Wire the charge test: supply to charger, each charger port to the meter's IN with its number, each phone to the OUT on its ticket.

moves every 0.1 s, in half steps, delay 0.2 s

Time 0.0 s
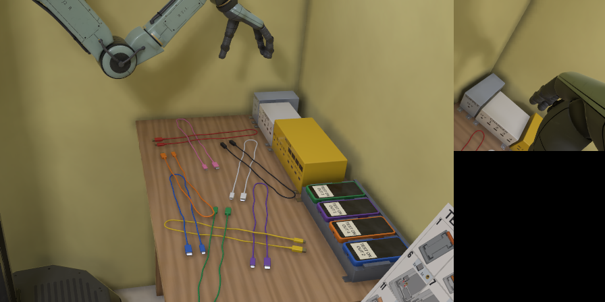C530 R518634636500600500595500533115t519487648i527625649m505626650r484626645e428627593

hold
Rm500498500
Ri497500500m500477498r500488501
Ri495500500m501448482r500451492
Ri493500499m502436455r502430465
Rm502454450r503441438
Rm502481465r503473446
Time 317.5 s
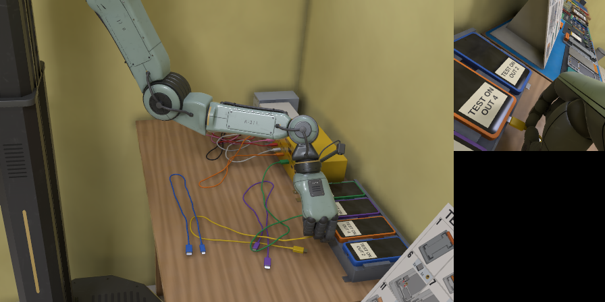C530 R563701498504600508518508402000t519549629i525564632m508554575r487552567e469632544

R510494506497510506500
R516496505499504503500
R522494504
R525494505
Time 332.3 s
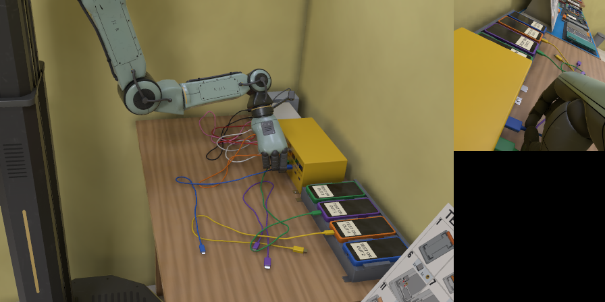C530 R546701574518598512514509401000t520548629i525563632m508554576r487552567e448640565

R512498505
R501500502
R500500500
R501500502
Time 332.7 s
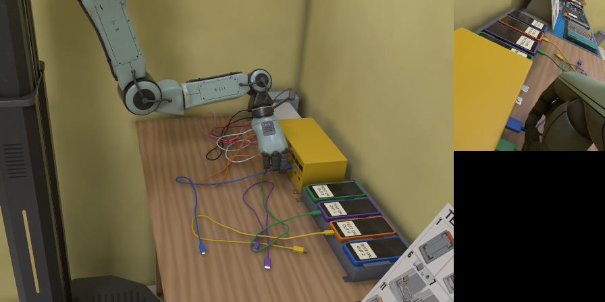C530 R546701574519597513514511402000t519549629i525562632m508554576r487552567e448640565

hold
hold
hold
Rt505513491i503487489m500499503r500498503
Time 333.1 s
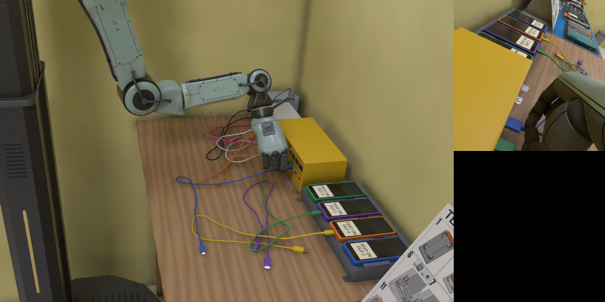C530 R546701574519597513514511402000t520549629i525562632m508554576r487552567e447640564

Rt503501497i500500496m500498508r500498506
Rt503492500i499509498m499500509r500496509
R500498500t503491501i499511500m499499508r500497508
R500498500t504490502m500500506r500499506
Rt501496501i499503501
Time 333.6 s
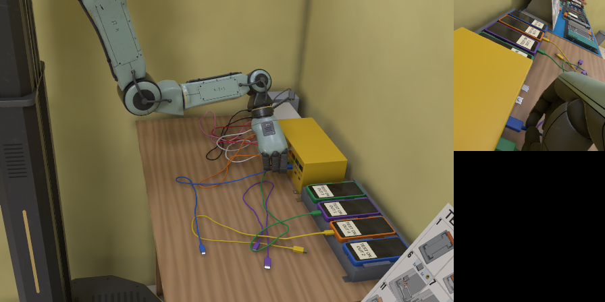C530 R546701575519597513514511402000t521545627i525567629m508553585r487548575e447640564

Rm500500502r500501502
Rt499501500
hold
R497498499
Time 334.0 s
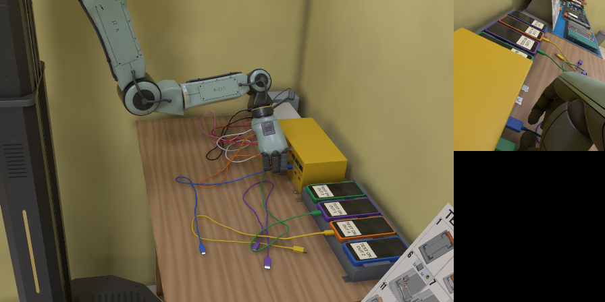C530 R546701575519597513514511402005t523539629i524573631m508552589r487549580e447640564

R494482497500500496500
R488466490502502490500
R482458474502512490500
R478458453502524490500
R488472434499538494500
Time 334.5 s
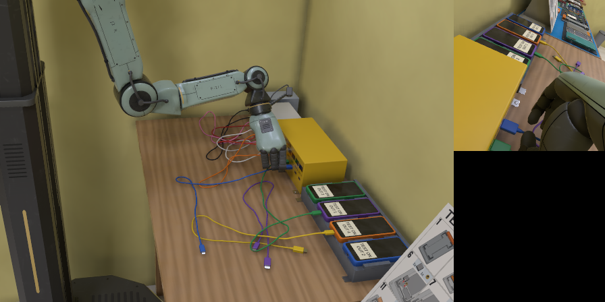C530 R545697574522596514514511402004t522539629i524573631m508552589r487549580e444641563

R498488420498550501500
R506496413498554505500
R509500409498554505500i500501500
R508502403498552505500
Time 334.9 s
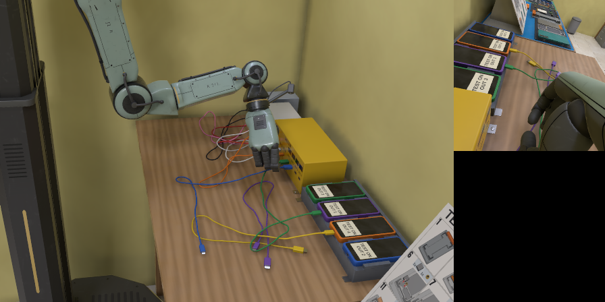C530 R542690560529595507487511401004t522539629i524573631m508552589r487549580e443641561

R508504399497552504500
R509506398498550501500
R509508396498548501500
R504510396496546502500
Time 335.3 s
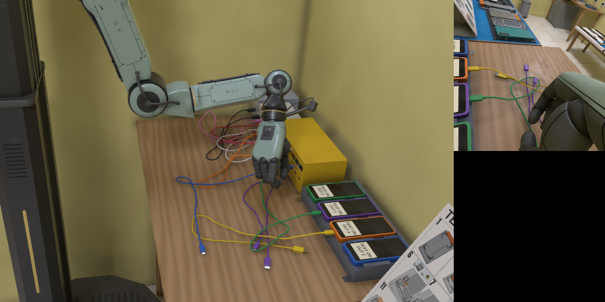C530 R544691538527596495449510414005t522540629i524574631m508552589r487549580e455639559

R495510396498546505500
R484512400502548508500
R476512407506546511500
R470514421508542511500
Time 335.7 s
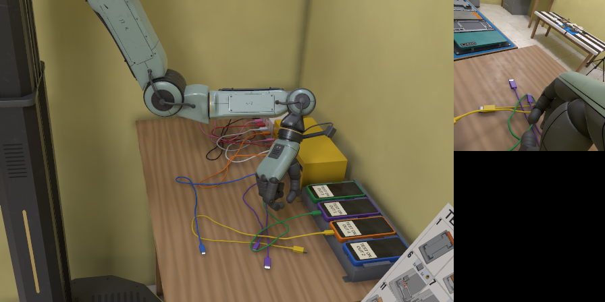C530 R543693511520597485419507442005t522540629i524574631m508552589r487549580e470632549

R466516436510536511500
R471522450508528507500
R480526461507522505500
R488528477505512504500
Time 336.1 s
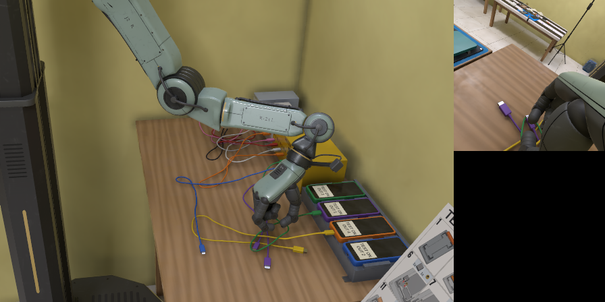C530 R536697495508599488405503469005t522540629i524574631m508552589r487549580e478626538

R495524491501506502500
R496514497
hold
hold
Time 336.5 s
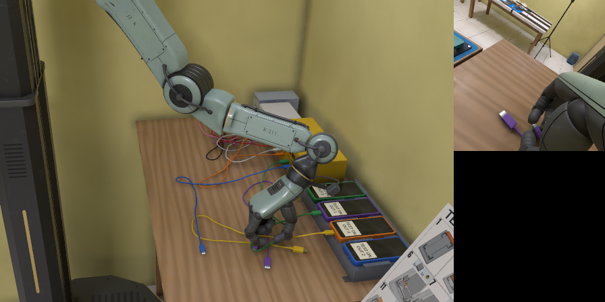C530 R533703491504599490403502478005t522540629i524574631m508552589r487549580e482623535

hold
R500512496500502500500
R497524490500504500500
R497528490500504500500
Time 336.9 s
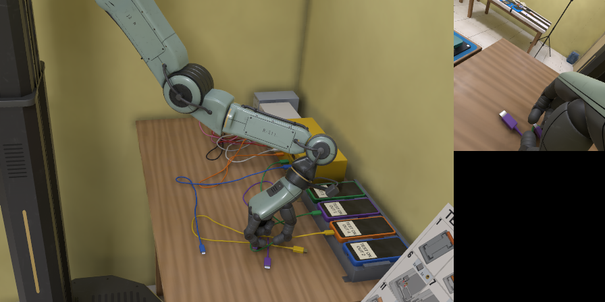C530 R533703490505599490402502478005t522540629i524574631m508552589r487549580e481623535

R498528492500504500500
R500522496
R500514500
R498506501
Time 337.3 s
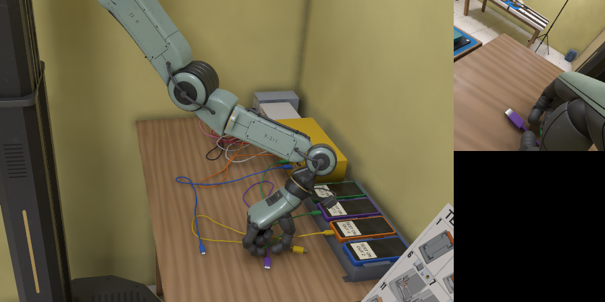C530 R532709488504599489402502481005t522540629i524574631m508552589r487549580e485620532

hold
hold
Rt500501500i500498500
Rt500505500i500495500
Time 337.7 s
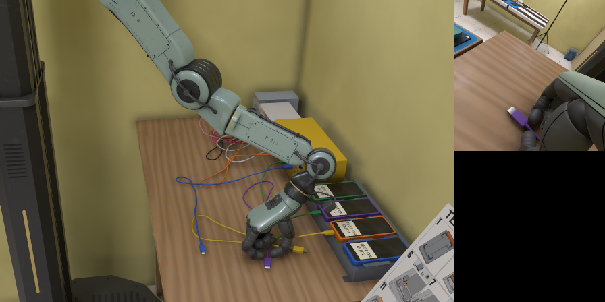C530 R532711488504599489402502481004t522540629i524574631m508552589r487549580e486619532

hold
Rt500504500i501495500
Rt500503500i501495500
Rt500503500i501495500
Rt500504500i500495500
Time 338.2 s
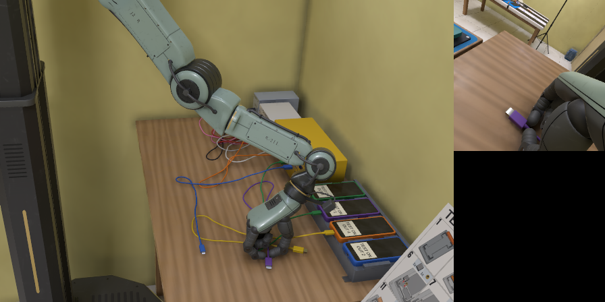C530 R532711488504599489402502481000t522544629i524569631m508552589r487549580e486619532

Rt500504500i500495500
R500502500t500503498i500496498
Rt501505497i501495497m500500498r500500498
R500502500m500500497r500500497
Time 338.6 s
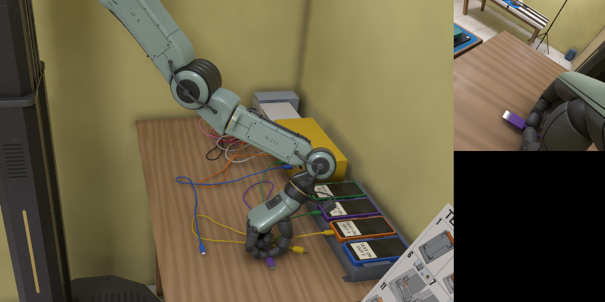C530 R532711488504599489402502481000t522546630i525565632m508552589r487549580e486619532

R499494494
R500488487m500500498r500500498
R500480478
R496474471
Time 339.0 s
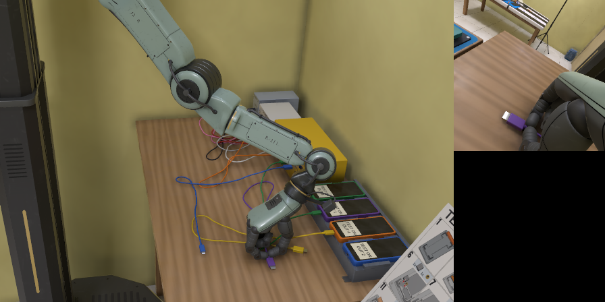C530 R532710487504599489402502481000t522547629i525564631m508552587r487549577e485619531

R496468471m500500499r500500499
R497468472m500500498r500500498
R498474479500500500500
R499482489
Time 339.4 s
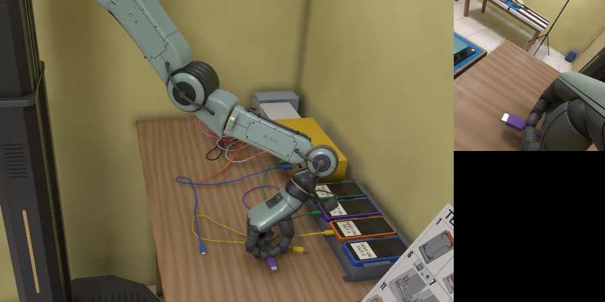C530 R532705482504599490402502481000t522547629i525564631m508552586r487549576e484620530

R500490496
hold
hold
hold
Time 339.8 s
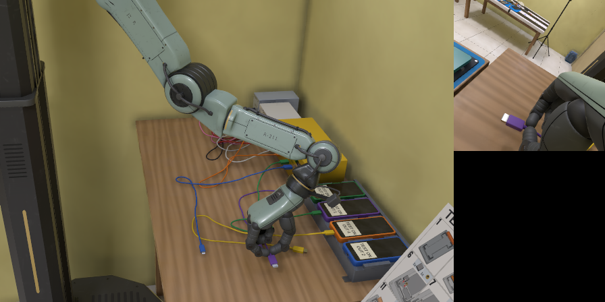C530 R532701479504599490402502481000t522547629i525564631m508553584r487549574e483620529

R503488510500494500500
R506478524499486498500
R510480545496478497500
R513484563494468497500
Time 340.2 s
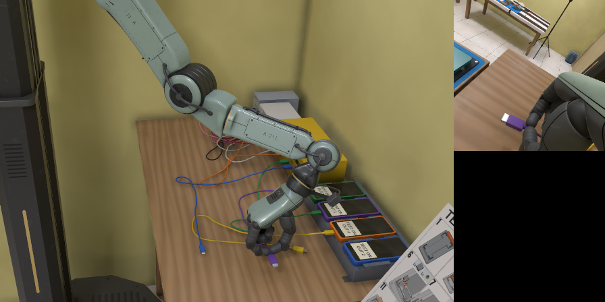C530 R532700480504599490402502480000t522547629i525564631m508553584r487549574e482621530

R517488579495458496500
R517492588495452496500
R512496591495452494500r500500501
R505498595495452494500m500500501
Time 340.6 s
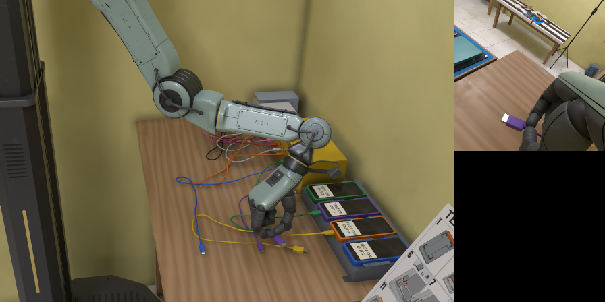C530 R535696493510599489410504457000t522547629i525564631m508553584r487549574e473630540

R498498596495450496500
R491498595495450496500
R486500593495452496500
R482502595496454497500
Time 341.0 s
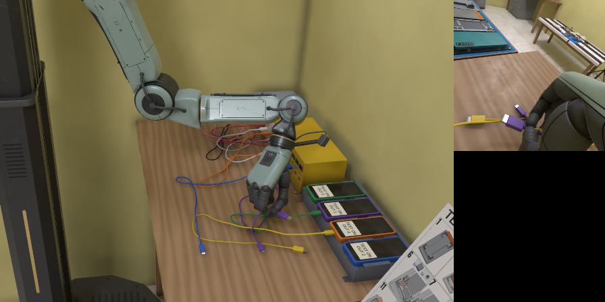C530 R537694513518598490433504426000t522547629i525564631m508552585r487549575e459637552

R482504595497454495500
R485504596499454494500
R488504597499454494500
R493504599501454493500
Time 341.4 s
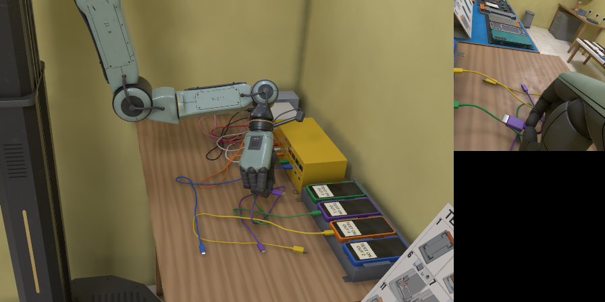C530 R534695535524597493464502407000t522547629i525564631m508552585r487549575e442642557

R499506598503458494500
R507508591503460494500
R519516562504468495500
R532526531505476497500
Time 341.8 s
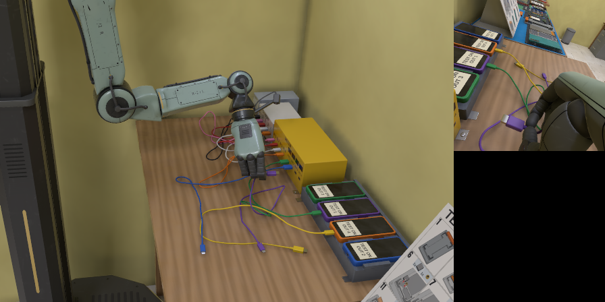C530 R533695560530595503501503400000t522547629i525564631m508552585r487549575e431643558

R540530508505486497500
R543526496
R537520494
R527512499
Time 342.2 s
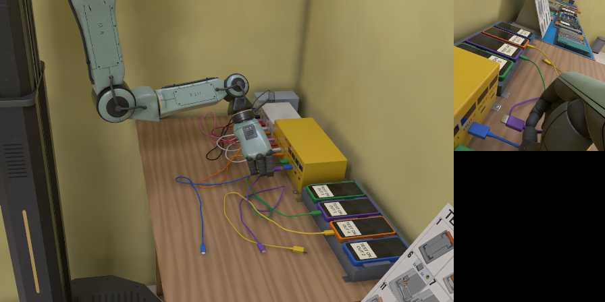C530 R539700567531595509517504401000t522547629i525564631m508552585r487549575e432643558

R512506501
hold
hold
R503492501504500500500m500500499r500500499
